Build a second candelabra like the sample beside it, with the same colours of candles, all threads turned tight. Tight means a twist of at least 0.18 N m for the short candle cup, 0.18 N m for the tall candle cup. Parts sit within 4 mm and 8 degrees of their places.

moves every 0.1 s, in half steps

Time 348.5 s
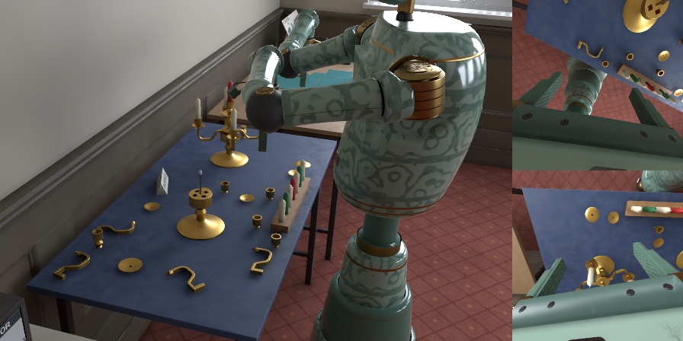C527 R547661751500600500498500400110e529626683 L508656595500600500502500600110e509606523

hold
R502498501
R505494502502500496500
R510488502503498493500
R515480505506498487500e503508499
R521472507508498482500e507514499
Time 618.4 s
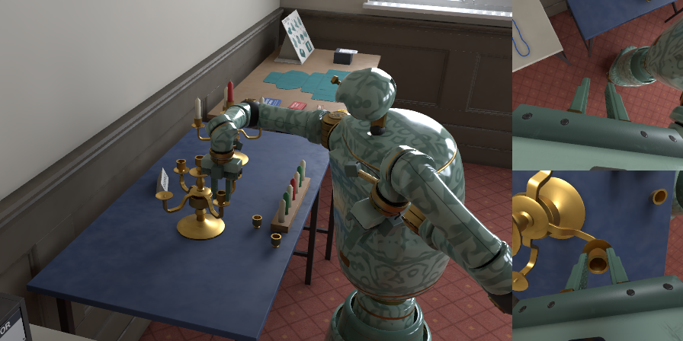C527 R480709608500600500596500471030e499666676 L553657477474590535580500560026e619657444

R507500503
R507500503
hold
hold
R505500502499500497518
hold
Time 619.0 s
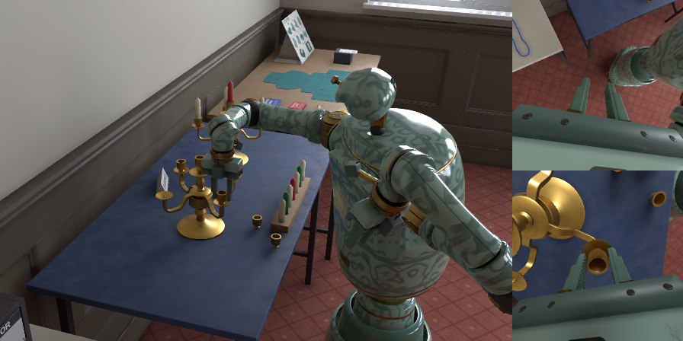C527 R481709608501600500596499473047e500666677 L554657477474590535580500560026e619657444

hold
hold
hold
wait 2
R502470501
R507444499500498500506
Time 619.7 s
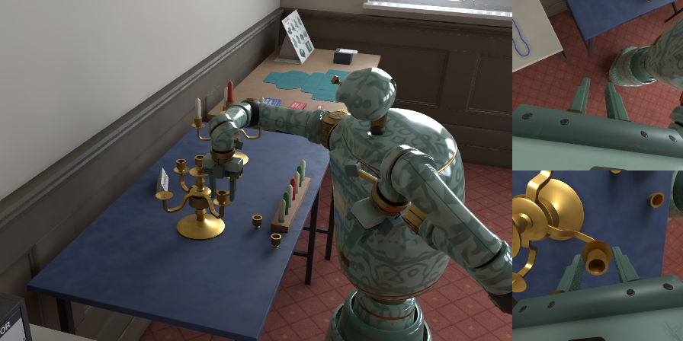C527 R481707608501600499596499472048e500666677 L554657477474590535580500560026e619657444

R527438494494484504500
R550454485487468505500
R569484468483454503500
R577512451485446500500
R563530447489450500500
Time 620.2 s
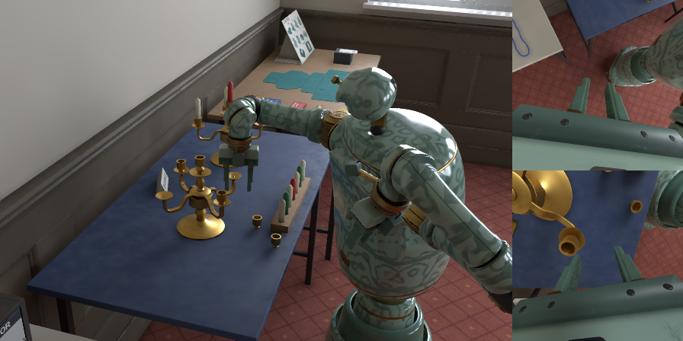C527 R494699602500599490600500502054e500664677 L554657478474590535580500560026e619657444

R544530456494462499500
R524520476498480499500
R510506492
hold
R500500500
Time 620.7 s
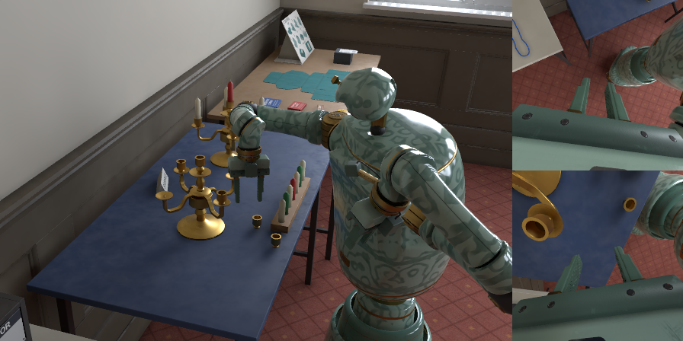C527 R500703596502599488598500520054e497667672 L554657477474590535580500560026e619657444

hold
hold
B498500495
B491499481
B482499463
B475499448
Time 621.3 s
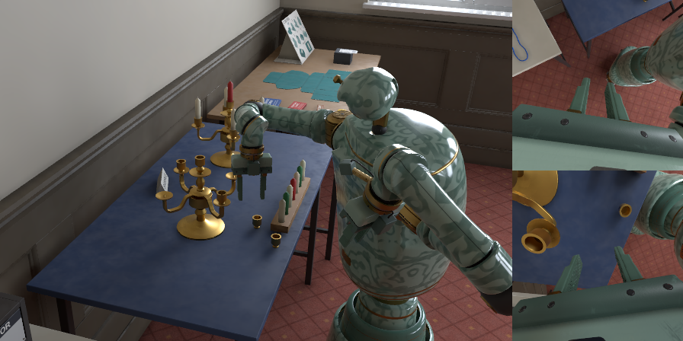C527 R503704602502599488599500515054e505667679 L551657481476590537583500555026e615657445

B472499441
B473499442
B478499453
B486499470
hold
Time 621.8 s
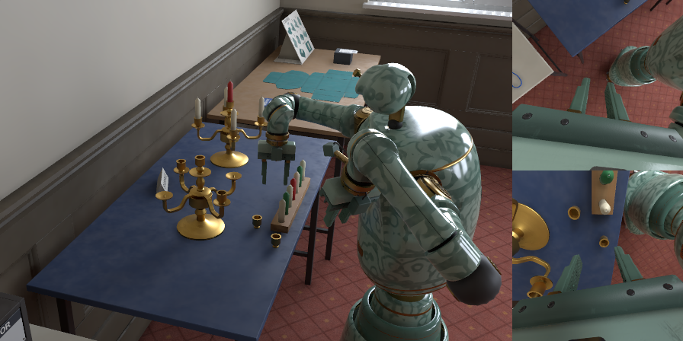C527 R520703625499599487600500497054e535667700 L546657497482590540592500540026e601657449

hold
hold
hold
hold
R507518479500486500500
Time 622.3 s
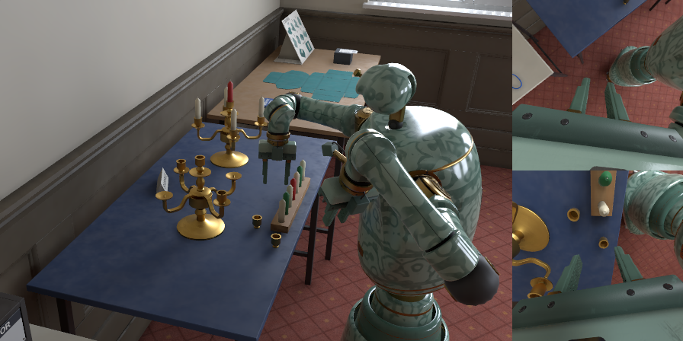C527 R520704625499599487600500497054e535667700 L545657497483590540592500540026e601657449

R513542457500470500500
R517568444504456500500
R515586443507448503500
R510598449511446505500
R502600461511450505500
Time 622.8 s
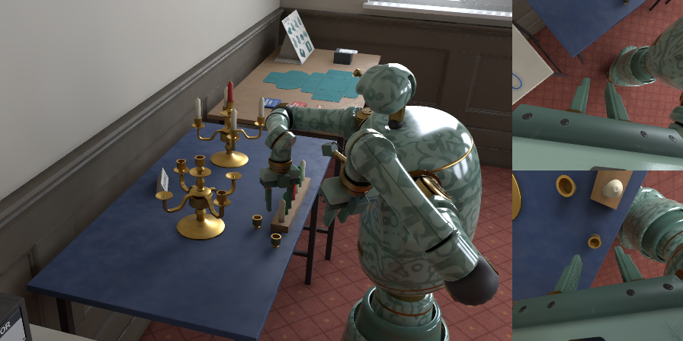C527 R523722612502600493594500534054e527675687 L545657497483590540592500540026e601657449

R497584477511460505500
R495562487508470506500
R496534494505484504500
hold
hold
